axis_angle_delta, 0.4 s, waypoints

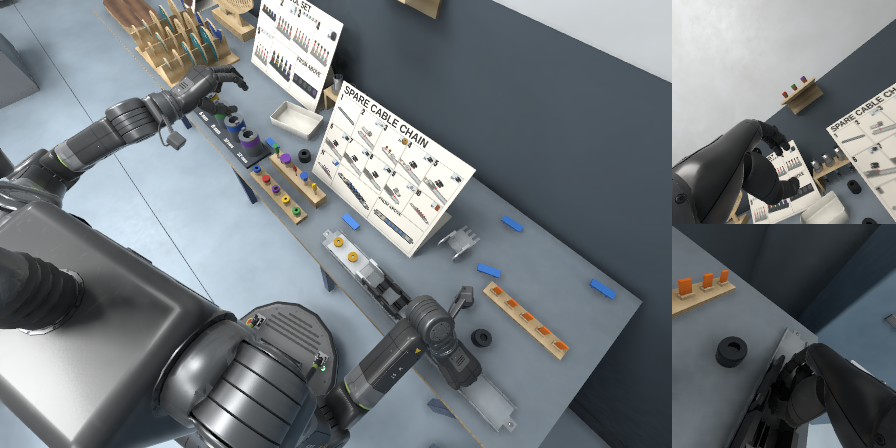R 236 -502 21, 4 -5 -100, -32 -95 3, 18, tips 17 23 124, 18 70 126, 7 44 65, -10 42 58, -22 41 52. L 469 200 330, 68 -19 -71, -68 18 -71, 41, tips 15 -19 124, 24 -75 125, 6 -74 125, -10 -40 66, -22 -39 59. Base. Camera 73 -308 817, 39 25 -88, 49 -87 -3

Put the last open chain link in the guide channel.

right position: 0.1 0.0 0.8; gripper: 2.2; thumb: -0.4 -0.3 0.1; index: -0.3 0.2 0.0; middle: 0.0 0.0 0.9; ring: 0.0 -0.2 0.8; little: 0.1 -0.1 0.6
left gripper: 4.1; thumb: 0.0 0.0 0.0; middle: 0.0 -0.1 0.0; ring: 0.0 0.0 -0.1; little: 0.0 0.0 0.0
base: 0.0 0.0 0.0
